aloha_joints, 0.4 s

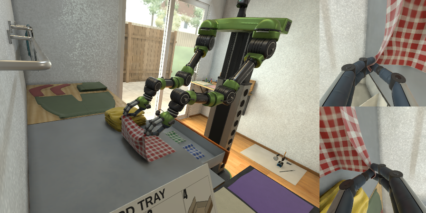R joints -15 38 58 -6 -74 16, 834 -62 979, 89 0 -46, 46 -1 89, 0, tips 0 -4 145, 12 3 148, -12 2 147. L joints -5 34 64 -2 -76 5, 834 170 977, 89 -1 -46, -46 0 -89, 0, tips 0 2 144, 12 -3 147, -12 -5 147. Torso joints 678. Base. Camera 1238 724 1382, -59 -72 -36, -80 59 12
[-0.085, 0.597, 1.122, -0.027, -1.323, 0.083, 0.00, 0.000, 0.002, 0.144, 0.012, -0.003, 0.147, -0.012, -0.005, 0.147, -0.266, 0.664, 1.011, -0.105, -1.288, 0.282, 0.00, 0.000, -0.004, 0.145, 0.012, 0.003, 0.148, -0.012, 0.002, 0.147, 0.678, 0.000, 0.000, 0.000]

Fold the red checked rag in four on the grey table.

[-0.083, 0.667, 0.974, -0.024, -1.324, 0.080, 0.00, 0.000, -0.028, 0.124, 0.012, 0.023, 0.131, -0.012, 0.021, 0.131, -0.257, 0.744, 0.842, -0.082, -1.280, 0.275, 0.00, 0.000, 0.028, 0.123, 0.012, -0.025, 0.131, -0.012, -0.023, 0.131, 0.678, 0.000, 0.000, 0.000]
